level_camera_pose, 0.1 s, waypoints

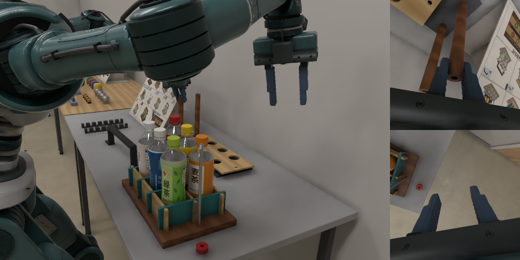R 186 149 623, 17 99 2, 92 -15 -37, 46. L -49 332 1333, 23 90 37, -85 0 53, 20. Base. Camera 1262, 1 33 94, 100 -2 0
R547537406517599502592485463046 L488583583523590537415500553020 B500500500

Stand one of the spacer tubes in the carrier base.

L488583583524590537415500553000
